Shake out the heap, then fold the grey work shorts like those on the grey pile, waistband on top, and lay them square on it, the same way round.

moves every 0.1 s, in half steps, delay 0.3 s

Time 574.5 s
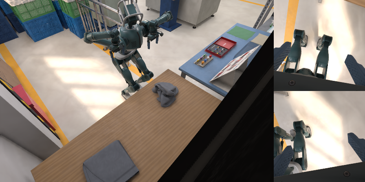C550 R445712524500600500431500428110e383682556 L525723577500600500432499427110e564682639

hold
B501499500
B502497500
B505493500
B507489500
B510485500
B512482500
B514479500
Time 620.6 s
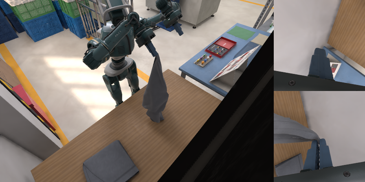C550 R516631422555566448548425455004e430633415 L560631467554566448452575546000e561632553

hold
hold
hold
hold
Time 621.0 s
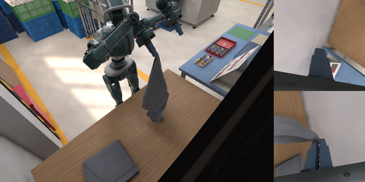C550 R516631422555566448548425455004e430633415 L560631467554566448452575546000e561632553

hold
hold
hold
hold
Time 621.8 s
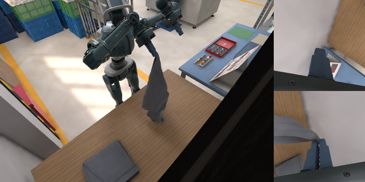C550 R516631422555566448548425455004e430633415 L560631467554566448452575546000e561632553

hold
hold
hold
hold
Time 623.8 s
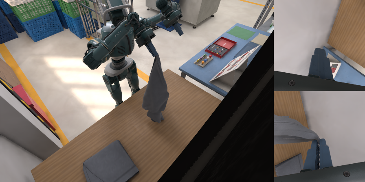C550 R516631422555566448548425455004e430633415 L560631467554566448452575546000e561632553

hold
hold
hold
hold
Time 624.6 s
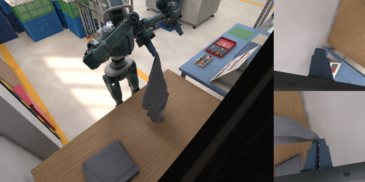C550 R516631422555566448548425455004e430633415 L560631467554566448452575546000e561632553

hold
hold
hold
hold
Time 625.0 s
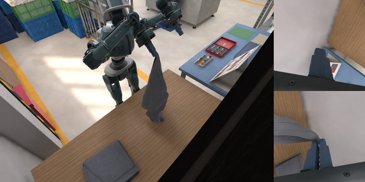C550 R516631422555566448548425455004e430633415 L560631467554566448452575546000e561632553

hold
hold
hold
R504494499507510493500 L503510503496496504510
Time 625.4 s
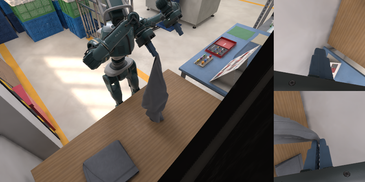C550 R516631422555566448548425455004e430633415 L560631467554566448452575546000e561632553

R507490499514518486500 L504522507490492507509
R511490500517522483500 L507526510487490507500
R511490500517522483500 L508526509487488507500
R510488499517522483500 L507526507487488507504
R509488497517524483500 L505526509487490507508
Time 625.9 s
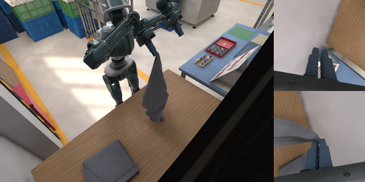C550 R517631421554566448544425450004e431633416 L560633467554566448450575543007e562633554

R508490500517524483500 L505526509486490508500
R508490500517522483500 L507526507486488508504
R510488499517522483500 L507526507488488508500
R509488497517522483500 L505524509488490508504
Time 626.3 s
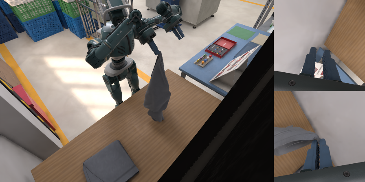C550 R519629421553567449523430433004e434632417 L561639469556563446443576530016e565637557

R510488499515522483500 L507524510487490507500
R510490499515522483500 L507526510487490507504
R510490499517522483500 L507526507487488507500
R510490499517524483500 L507526507487488507504
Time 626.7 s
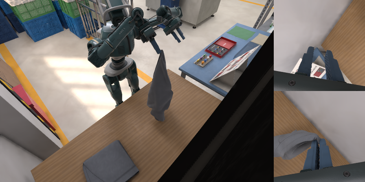C550 R521627421553568449506437422004e437632418 L563644471557561444437575519024e567642560

R508488500517524483500 L507526507488490508500
R508488500517522483500 L507524510487490510504
R510488499517522483500 L505524509486490508500
R510490499517522483500 L505524509487490507504e502512517
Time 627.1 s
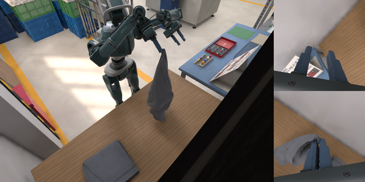C550 R524625420553568449484450415004e440631419 L564650473559558443432573504032e568646563

R510490499517522483500e508492509 L507526507487488507500
R508490500517522483500e508492509 L505526509487488507503
R508492500516522485500e510494507 L494532503488494511500
R510496502516524485500 L485536495488498514500
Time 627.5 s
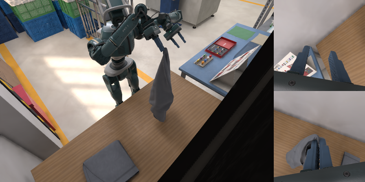C550 R526622420552569450465465413004e443631421 L566655474559556442428569492040e570650567

R510498502516524485500 L479536492490500515500
R510498502516524485500 L478538494490502515505
R510498502516522485500 L476536495487502515500
R511498503515522483500 L476536492487502515503
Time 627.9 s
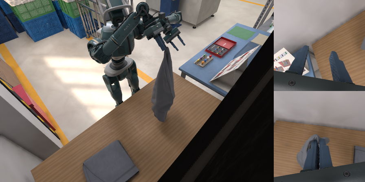C550 R528621420552570451448481417004e445629422 L565662475559554440424562482043e570654569

R510498502515524483500 L476536492490500515500
R510498502516524485500 L478538494490500515503
R508498503516522485500 L478538494487500515500
R510496504516522485500 L478536494487502515500
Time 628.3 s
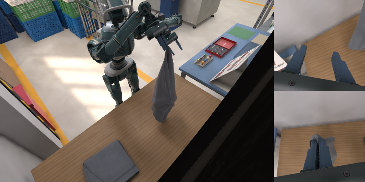C550 R530621421551571451435495424004e447630424 L561669474553555435418553478051e571659569

R511496503516524485500 L476536492490502515500
R510498502514524486500 L476536492490502515505
R510500502514522486500 L478536494487500515500
R510498502516524485500 L476536495487500515503e500524508
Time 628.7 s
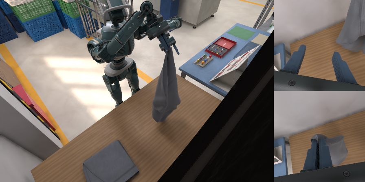C550 R532621421551571451422514439004e450630425 L555678472546554430412540473054e572665570

R510498502516524485500 L478536494490500515500
R508498503516522485500e507494507 L478536494490502515500
R510498502516522485500 L476536492487502515500
R510496502515524483500 L478536494487500515505
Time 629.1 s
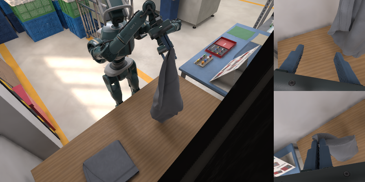C550 R535621421550572452415529455004e453630427 L551686470540553425408527471062e572671571

R511498503513524485500 L478534494488500514500
R510498504514522486500 L478534494488502514503
R508498503516522485500 L478534494488502517500
R510498502516522485500 L479532495490500515500
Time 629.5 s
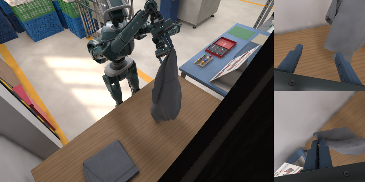C550 R537620422550572452413543474004e454630428 L546694468534550420406514469067e571677572

R507498502509514492500 L486520497493500510500
hold
hold
L500500500
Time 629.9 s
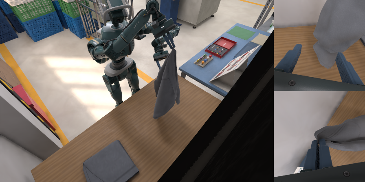C550 R539620422550573453416554494004e457630430 L541701467528546416405502469070e570684573

hold
hold
hold
L497500500
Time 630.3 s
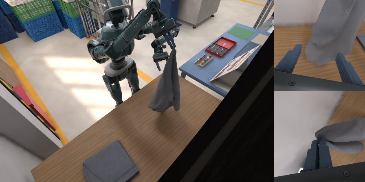C550 R539620422550573453416555497004e457630430 L541702467527545415405499470070e570685573

hold
hold
hold
hold
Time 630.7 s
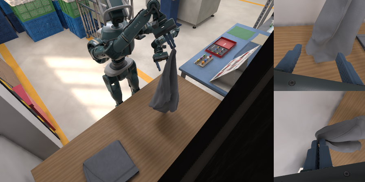C550 R539620422550573453416555496004e457630430 L540702467527546415405500470070e570686573

hold
hold
hold
hold
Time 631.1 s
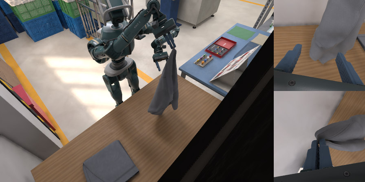C550 R539620422550573453416555496004e457630430 L540702467527546415405500470070e570686573

hold
hold
hold
hold
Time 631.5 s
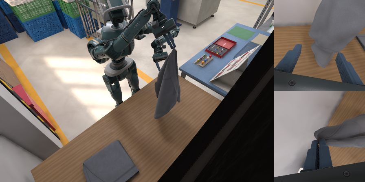C550 R539620422550573453416555496004e457630430 L540702467527546415405500470070e570686573

hold
hold
hold
hold
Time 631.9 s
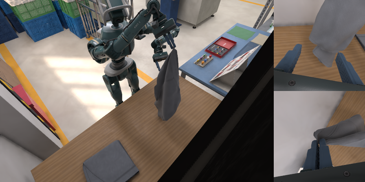C550 R539620422550573453416555496004e457630430 L540702467527546415405500470070e570686573

hold
hold
hold
hold
